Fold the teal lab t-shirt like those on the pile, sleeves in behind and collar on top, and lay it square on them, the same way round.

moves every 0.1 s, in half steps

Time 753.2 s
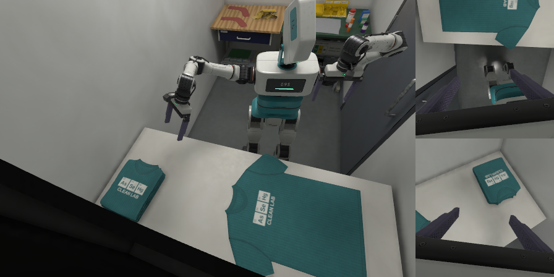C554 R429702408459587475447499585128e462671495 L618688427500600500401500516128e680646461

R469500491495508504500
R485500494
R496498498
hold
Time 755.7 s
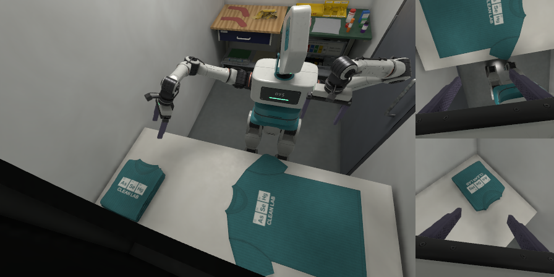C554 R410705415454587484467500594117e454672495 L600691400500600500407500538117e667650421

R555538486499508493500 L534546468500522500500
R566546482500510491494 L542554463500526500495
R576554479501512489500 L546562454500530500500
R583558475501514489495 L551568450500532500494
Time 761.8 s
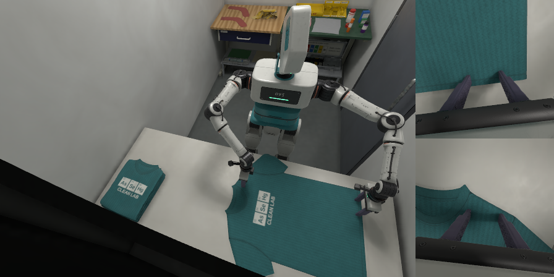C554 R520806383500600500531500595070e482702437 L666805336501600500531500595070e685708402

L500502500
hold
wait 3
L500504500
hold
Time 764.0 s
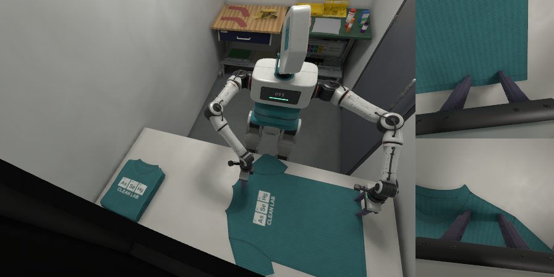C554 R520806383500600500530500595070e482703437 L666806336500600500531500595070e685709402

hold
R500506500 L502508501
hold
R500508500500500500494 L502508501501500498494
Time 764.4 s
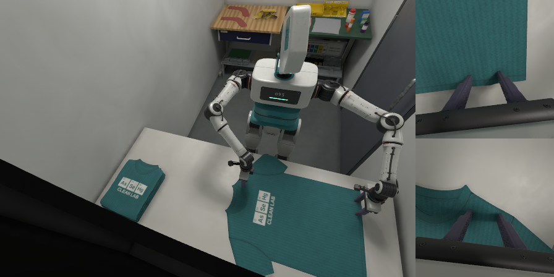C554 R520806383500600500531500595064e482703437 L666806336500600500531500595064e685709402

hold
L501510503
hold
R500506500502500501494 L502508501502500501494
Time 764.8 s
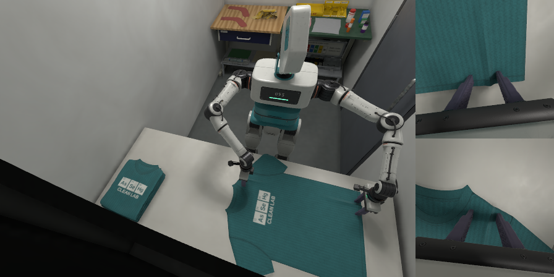C554 R520806383500600499531501595058e482703437 L666806336501600500531500595058e685709402

hold
R499508502500500500500 L502510501
hold
R499508502500500500494 L502508501500500500494
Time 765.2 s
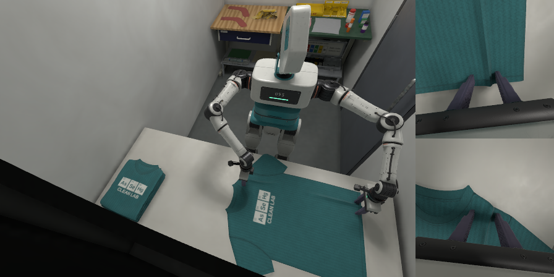C554 R520806383500600499531501595052e482703437 L666806336500600500531500595053e684709402

hold
hold
hold
R500506500502500501494 L501510503503500499494
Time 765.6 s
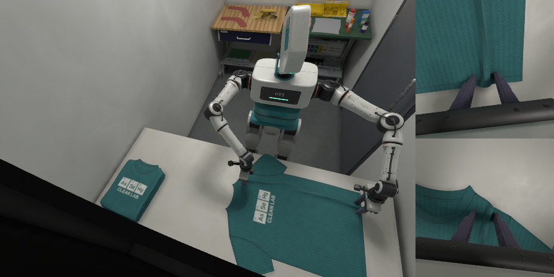C554 R520806383500600499531501595041e482703437 L666806336500600500531500595041e685709402

hold
R500508500
hold
R500508500500500500494 L502510501500500500494
hold
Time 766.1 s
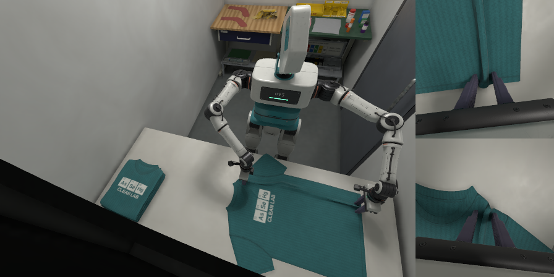C554 R520806383500600500531501595035e482703437 L666806336500600500531500595035e685709402

R499508502
hold
R499508502502500501494 L503510504503500499494
hold
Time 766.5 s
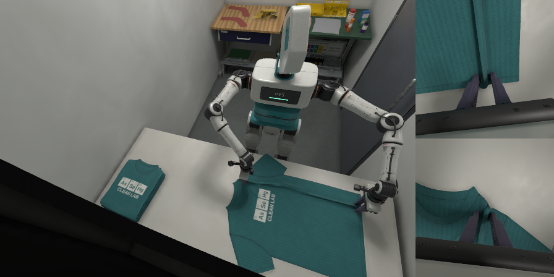C554 R520806383500600500531500595029e482703437 L666806336500600500531500595030e684709402

hold
R499506502500500500500
R499508502500500500494 L502508501500500500493
hold
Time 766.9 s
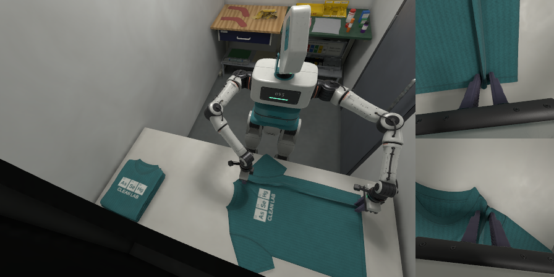C554 R520806383500600499531501595024e482703437 L666806336500600500531500595023e685709402

L504510502
hold
R500508500502500501493 L504510502503498499494
hold
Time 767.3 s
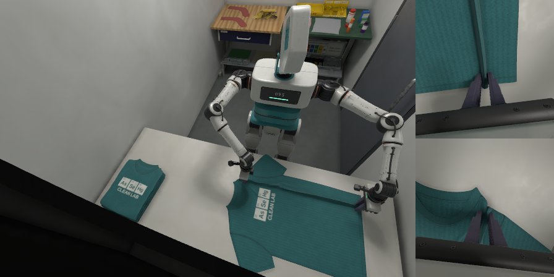C554 R520806383499600500531501595017e482703437 L666806336500600500531500595017e685709402

R499508502
hold
R499508502500500500494 L502510501500500500494
hold
hold
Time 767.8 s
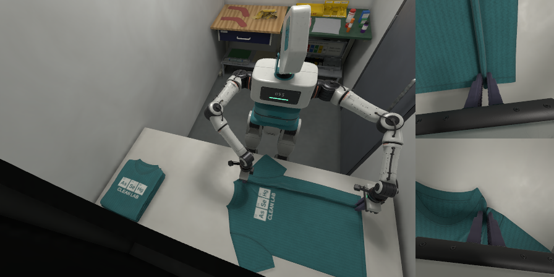C554 R520806383500600499531501595012e482703437 L666806336500600500531500595012e685709402

hold
R499510502503500499496 L503510504503500499496
hold
R499508502
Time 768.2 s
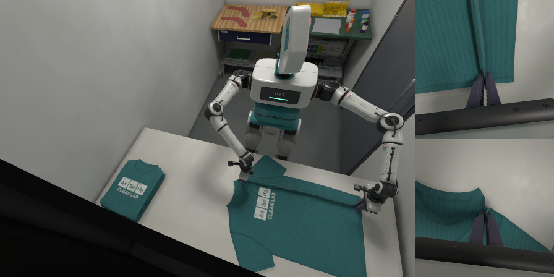C554 R520806383500600500531500595007e482703437 L666806336500600500531500595007e684709402

hold
hold
hold
hold
R499510502
hold
R499508502
hold
hold
R499510502
hold
R499508502
L501512503
hold
L503510504
R499510502
hold
hold
R499508502
hold
hold
R499510502
hold
hold
R499508502
hold
L503512504
hold
R499510502 L503510504
hold
hold
hold
R499508502
hold
hold
hold
hold
R499510502
hold
hold
R499508502 L501512503
hold
hold
R499510502 L503510504
hold
hold
R499508502
hold
hold
R499510502
hold
hold
R499508502
L501512503
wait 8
R499502502 L502504501500500500500
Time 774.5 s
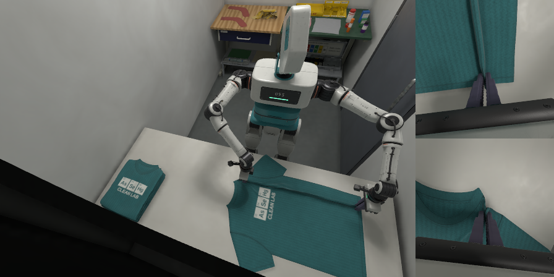C554 R520806383500600500531500595007e482703437 L666806336500600500531500595007e684709402

R499494502 L502496501
R499484502499502502500 L502486501500502500495
R498474499 L500474500497502501500
R498466499497500501495 L499466497
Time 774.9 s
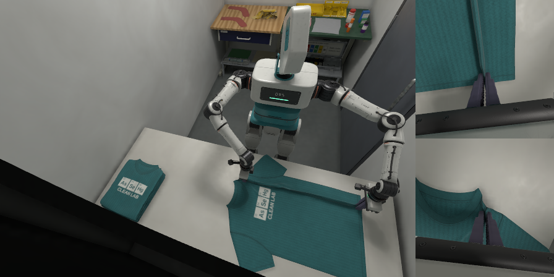C554 R520803383499600499531501595007e481701438 L666803336500600499532501595004e686708403

R499462502 L499462497497500501500
R497456501497500501500 L498456499497500501500
R497450501496500503500 L498450499496500503500
R496444500495500502500 L498444499495500502500
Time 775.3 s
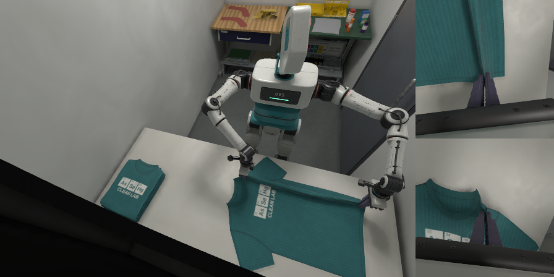C554 R520793383498600497531504595005e479694440 L666793336499600497531503595004e689705406

R496440500495500502500 L498440499493500501500e518480518
R495436502494502503500 L496436500492500503500e518476521
R494432503492502503500 L496434500492500503500
R494432503492500503500 L496432500492500503500
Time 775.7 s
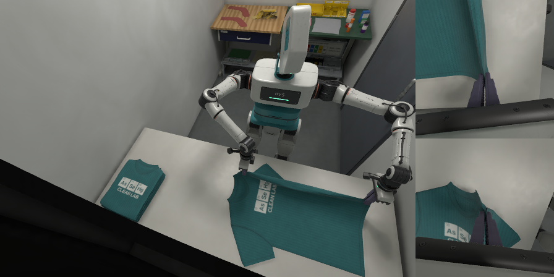C554 R519779384497600491532510594005e476686445 L665779335498600491531510594004e694700411

R494432503491500504500 L494432499491500504500
R494432503491500504500e494454529 L493432501491502504500
R493432505489500503500 L492432503489502503500
R489434508488500505500 L489434503487500504500
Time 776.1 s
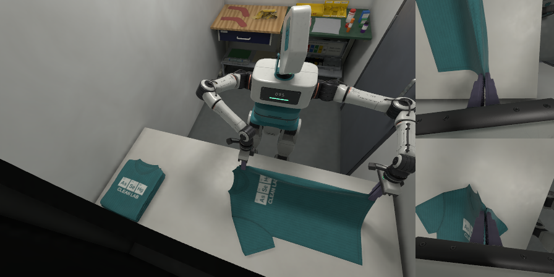C554 R517764385494598483531518593005e474676451 L663764336495598483532517593004e697699416

R486434509487502504500 L488434505487500504500
R486432509486502506500 L486434506487500504500
R484432510486500506500 L484432510484500505500
R483434511483500507500 L482432509483500507500
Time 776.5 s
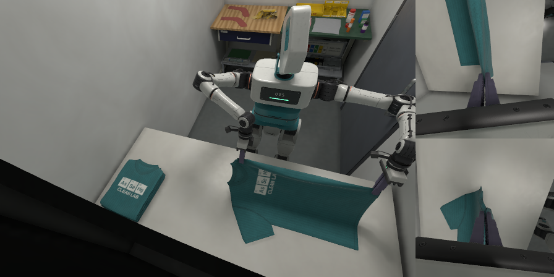C554 R515751386491596474531528591005e471669460 L660751337491596474531527591004e701699421

R482434513483500507500e486468549 L481434510483500507500
R480434512483500507500e488470550 L481434510483500507500
R479434514483502507500 L480434512481502506500
R479434514481502506500 L478434511481502506500
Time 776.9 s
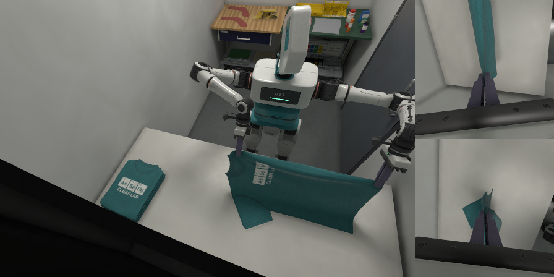C554 R510734389486591460529543586004e468663470 L656734340486590460530543585004e704700426

R479436514481500506500 L478436511481500506500
R478436516483500507500 L477436513484500505500
R480436517483502507500 L479436514484500505500
R480436517483502507500e491488547 L479436514483500507500
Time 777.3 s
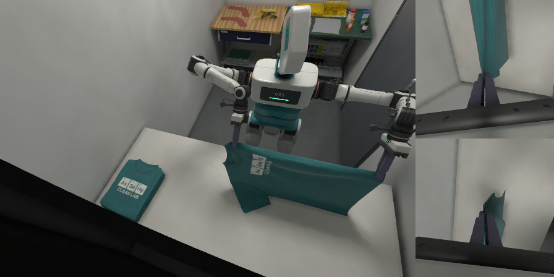C554 R506720393482583448527555579004e465661481 L651720343483584448528555579004e705700428

R480436517483500507500e491490547 L479436514483500507500
R479436518483500507500e489496546 L480436517484502505500
R476436519484502505500e488502545 L477436518484502505500
R477436522484502505500e489504544 L476436519483500507500
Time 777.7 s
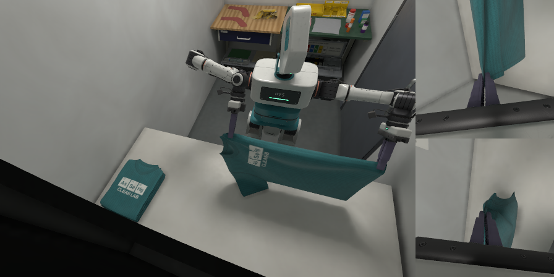C554 R501706397478575438525566571004e462661492 L646706346478576438525566571004e706699429

R479436523483500507500e483514536 L477438522483500507500
R478438525483500507500e480522530 L478438525483500507500
R476440528485502508500e480526526 L479440527484500505500
R478440529486502506500e481526524 L478440529484500505500
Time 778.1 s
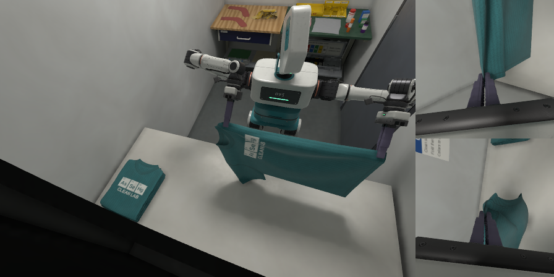C554 R496692403474565429522576562004e458665499 L641692352475566429522575562004e706698429

R480444530486500506500e482526522 L480442530484500505500
R482448531486500506500e484524519 L482446531487502504500
R483452532488502505500 L484452530489500503500
R488458532491502504500 L489460530491500504500e500482509
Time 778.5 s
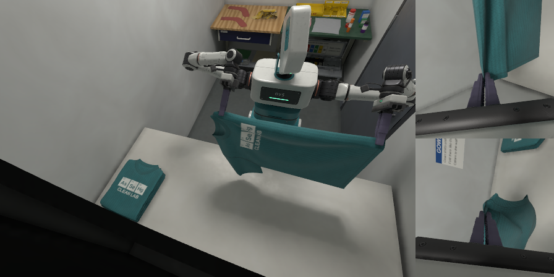C554 R492680410472557423519582554004e455670504 L637680359473558423519582554004e705695429

R491462534492500503500e491516513 L492464532492500503500e502488510
R494468533492500503500 L493468535492500503500
R493476530495500502500 L495474531495500502500
R495480527496500503500 L498476526495500502500
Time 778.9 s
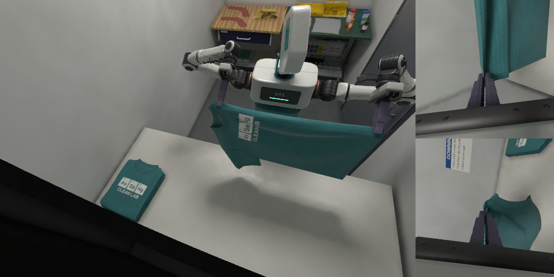C554 R491674416471553420517585550004e454673507 L636674365472553420518585550004e705692431

R499480524496500503500 L499482524
R499484520497502501500 L499486520497500501500
R497490514 L498490512497500501500
R498494508497500501500 L499494506
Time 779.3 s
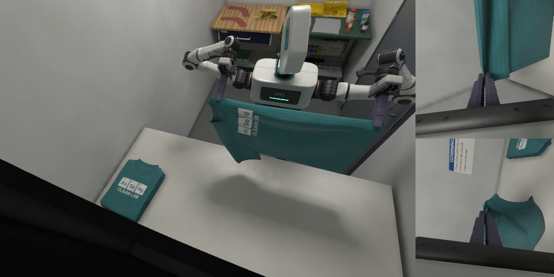C554 R490670421470551419517586548004e454673509 L636670370471551419517586548004e705691431

hold
hold
L500500500
hold
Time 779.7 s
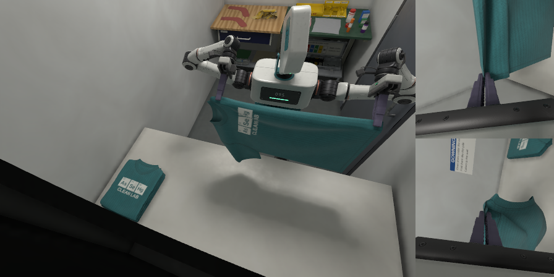C554 R490669422470550419516587547004e454673509 L635670371471551419517586548004e705691431

hold
hold
hold
hold
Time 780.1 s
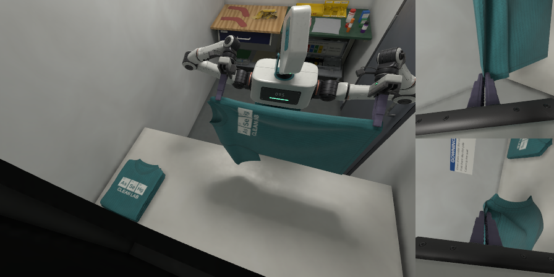C554 R490669422470550419516587547004e454673509 L635670371471551419517586548004e705691431

hold
hold
hold
hold
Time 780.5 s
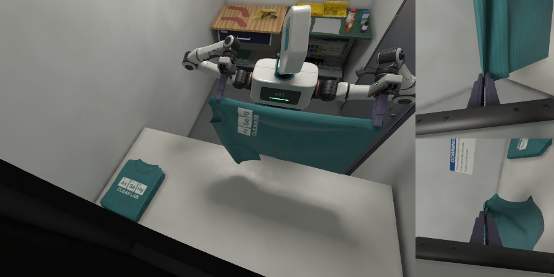C554 R490669422470550419516587547004e454673509 L635670371471551419517586548004e705691431

hold
hold
hold
hold
hold
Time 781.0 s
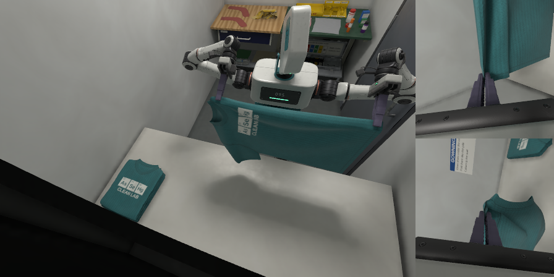C554 R490669422470550419516587547004e454673509 L635670371471551419517586548004e705691431

hold
hold
hold
R500500500 L500502500
R500508500 L500508500497500501500
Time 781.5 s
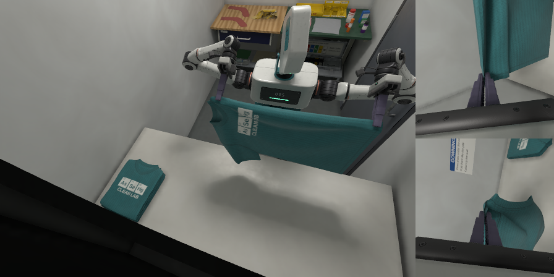C554 R490670422470550419516587547004e454673509 L635670371471551419517586548004e705691431

R503516499 L498514499
R501522498499498497500 L499520497
R497528496 L500528496
R497534494500500500500 L497534494
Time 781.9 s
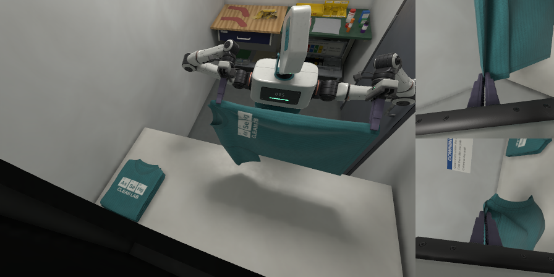C554 R490674421472550418517586547004e452676510 L635674370471550418517587547004e706695432

R497538492 L497538492
R498538487 L498538487
R493540483 L496538482
R489538474 L490540472
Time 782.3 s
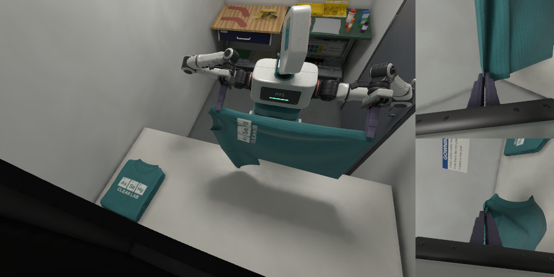C554 R489684418471550418517586547004e451680510 L634684366471550418517587547004e708700433

R487536464 L487538464
R486534454502500501500e497504489 L486532454500500500500
R482530448503500499500 L484530449503500499500
R479528444 L482528443
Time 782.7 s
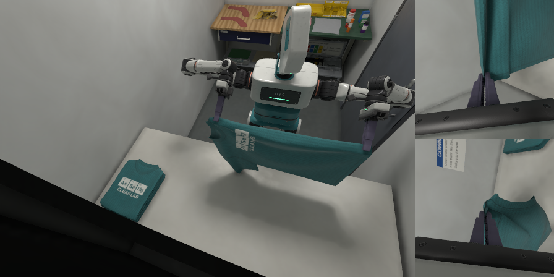C554 R485691407472552419518585549004e450682507 L630692356471552419517586549004e707700432

R480530442503500499500 L480528442500500500500
R481530445 L480530447500500500500
R483532451 L483532451503500499500
R484534453501500498500 L484534453
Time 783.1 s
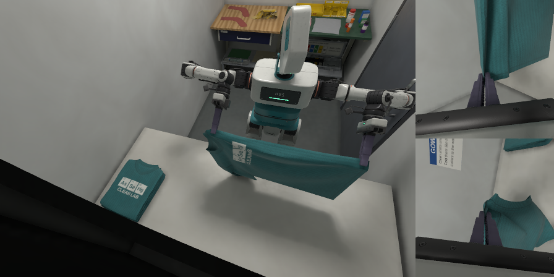C554 R481699395472553420518584550004e449683501 L626699344472554420518584550004e705698428

R483534455503500499500 L484536453501500498500
R483536455503500499500e501500480 L486536454503500499500
R485538456503500499500 L485536456
R485538456503500499500 L486538457503500499500
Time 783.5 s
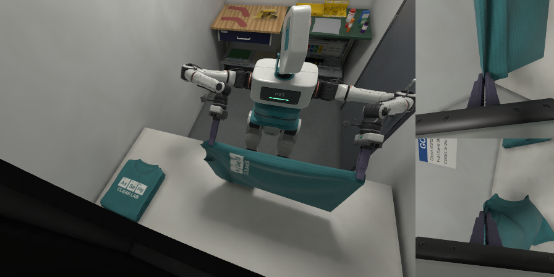C554 R478707385472556422519583553004e450683496 L622707334472556422519583552004e702696423

R485538456503500499500 L486540457
R486540457503500499500 L485540456503500499500
R485540459503500499500 L486540457503500499500
R484540458 L486540457503500499500
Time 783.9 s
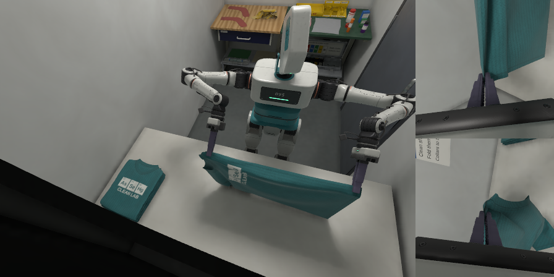C554 R474716376473559424520581555004e450685489 L619716324473558423520581555004e698695418

R484540458503500499500 L485540459503500499500
R485540459503500499500 L485538459
R485540459503500499500e506502471 L486540457501500498500e476492476
R485540459 L486542457503500499500
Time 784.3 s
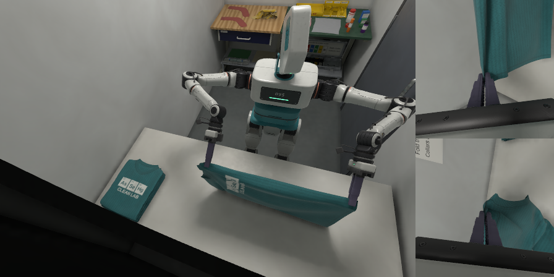C554 R471725366473561425520579557004e451686483 L616725315473560425521580556004e693694412

R485540459503500499500 L485538459503498499500
R485542459 L487542460
R487542460503500499500 L487542460503500499500
R488540462 L488540462
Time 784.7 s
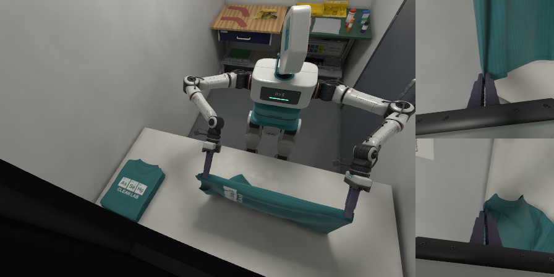C554 R468735357474563427521578559004e453688475 L612735306474562426521578559004e687694406

R486536466501500498500 L489536465501500498500
R489532469501500498500 L489532469501500498500
R491528473 L491528475
R493524478502500501500 L493524478502500501500
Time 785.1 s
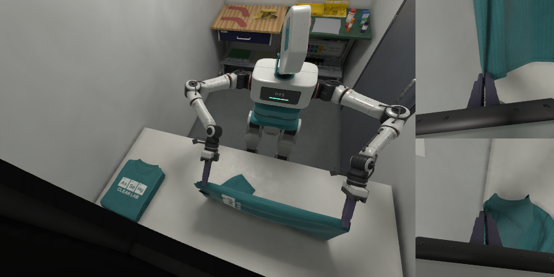C554 R465742350474564427522577560004e455691469 L610742299474563427521577559004e682696401

R493518483 L494520481
R494516486 L494514486
R496512491 L497510489
R498504495500500500500
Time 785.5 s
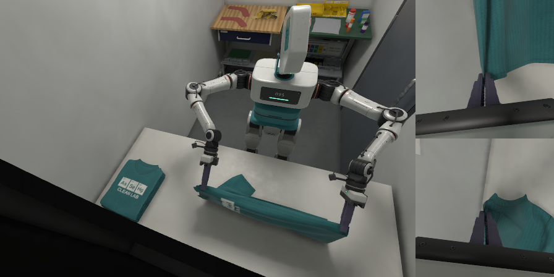C554 R464745347474564428521577560004e456693467 L609745296474564427521577560004e679697399

hold
L502500501
hold
L500500500501500498500
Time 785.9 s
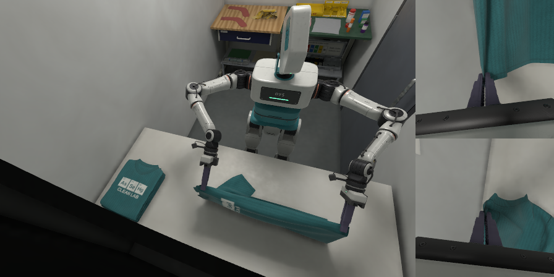C554 R464745347474564428521577561004e456693466 L609745296474564427521577560004e679697399

hold
hold
hold
hold
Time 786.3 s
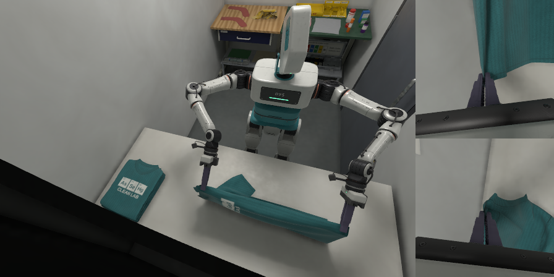C554 R464745347474564428521577561004e456693466 L609745296474564428522577560004e679697399

hold
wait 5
R502502505 L503502504
R503504511501500498500 L504504509503498499500
R503506515e497492510 L506506514
